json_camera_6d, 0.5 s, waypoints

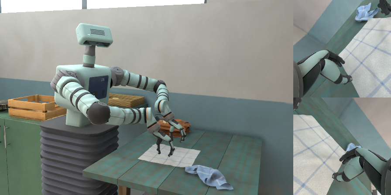R 87 267 1314, -2 99 16, 93 8 -37, 39, tips 13 13 104, 18 65 106, 3 65 105. L 167 235 1512, -2 99 16, -90 -9 42, 40, tips 13 -13 105, 18 -65 106, 3 -65 105. Base. Camera 1324, 3 -99 -16
{"right": {"position": [0.087, 0.267, 1.314], "rotation": [0.376, -0.141, 0.916, 0.926, 0.083, -0.367], "gripper": 0.039, "thumb": [0.013, 0.013, 0.104], "index": [0.018, 0.065, 0.106], "middle": [0.003, 0.065, 0.105]}, "left": {"position": [0.167, 0.235, 1.512], "rotation": [-0.426, 0.134, -0.895, -0.905, -0.086, 0.418], "gripper": 0.040, "thumb": [0.013, -0.013, 0.105], "index": [0.018, -0.065, 0.106], "middle": [0.003, -0.065, 0.105]}, "base": [0.000, 0.000, 0.000]}

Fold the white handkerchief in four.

{"right": {"position": [0.085, 0.291, 1.318], "rotation": [0.378, -0.141, 0.915, 0.926, 0.085, -0.369], "gripper": 0.040, "thumb": [0.013, 0.013, 0.104], "index": [0.017, 0.066, 0.105], "middle": [0.003, 0.065, 0.105]}, "left": {"position": [0.164, 0.261, 1.518], "rotation": [-0.400, 0.138, -0.906, -0.916, -0.087, 0.391], "gripper": 0.040, "thumb": [0.013, -0.013, 0.105], "index": [0.018, -0.065, 0.106], "middle": [0.003, -0.065, 0.105]}, "base": [0.000, 0.000, 0.000]}
